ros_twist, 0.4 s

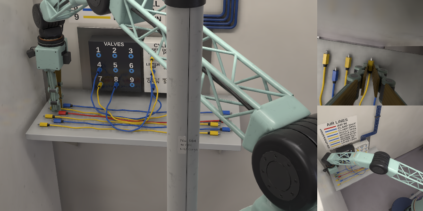R 829 715 23, 0 3 -100, 100 1 0, 13. Camera -681 174 856, 87 10 -48, 11 -99 -1

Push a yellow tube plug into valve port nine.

twist: {linear: {x: -0.006, y: -0.010, z: 0.087}, angular: {x: 0.00, y: 0.00, z: -0.13}}
gripper: {position: 0.007}
